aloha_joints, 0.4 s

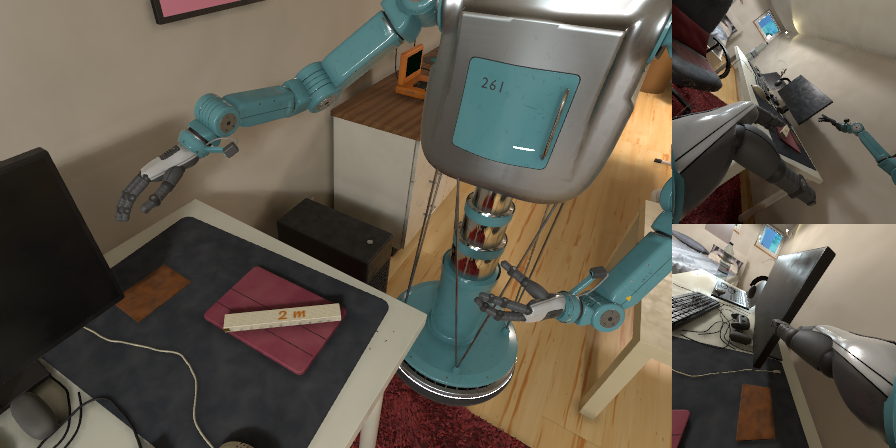R joints 33 40 -10 72 30 -44 28, 624 -487 959, 35 8 -93, 86 -41 29, 17, tips 68 88 86, 30 116 117, 6 123 125. L joints -1 28 -41 64 -11 60 120, 292 98 826, -8 -98 17, -100 9 2, 96, tips 15 12 123, 21 -106 124, 4 -106 125. Torso joints 378. Camera 928 135 1432, -63 -44 -64, -57 82 0
[-0.014, 0.482, -0.714, 1.111, -0.186, 1.044, 2.102, 1.00, 0.015, 0.012, 0.123, 0.021, -0.106, 0.124, 0.004, -0.106, 0.125, 0.575, 0.707, -0.172, 1.263, 0.524, -0.775, 0.484, 0.17, 0.068, 0.088, 0.086, 0.030, 0.116, 0.117, 0.006, 0.123, 0.125, 0.378]

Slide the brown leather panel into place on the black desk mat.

[-0.018, 0.507, -0.722, 1.167, -0.165, 1.021, 2.091, 1.00, 0.015, 0.012, 0.123, 0.021, -0.106, 0.124, 0.004, -0.106, 0.125, 0.560, 0.721, -0.141, 1.323, 0.523, -0.801, 0.495, 0.18, 0.069, 0.087, 0.086, 0.030, 0.116, 0.117, 0.006, 0.123, 0.125, 0.335]
